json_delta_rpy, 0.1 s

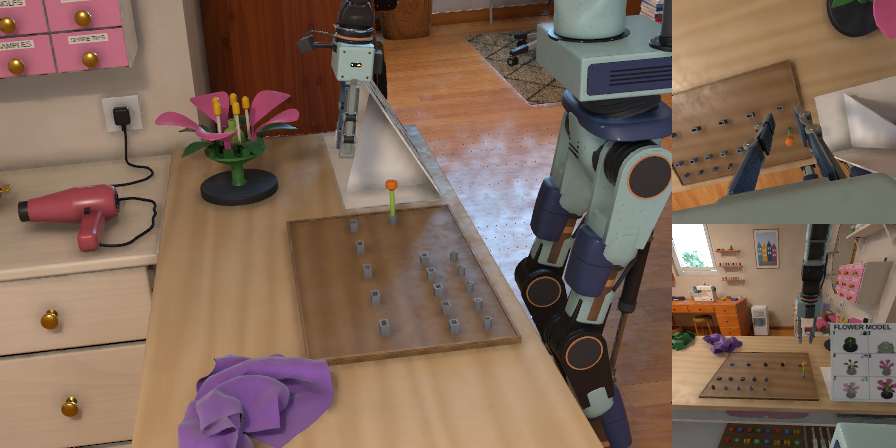R 518 150 953, 14 0 -99, 1 -100 0, 36. Base. Camera 650 1708 1527, -6 -90 -42, -99 10 -7

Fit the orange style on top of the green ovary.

{"arm": {"position": {"x": -18.3, "y": 1.4, "z": -7.5}}}
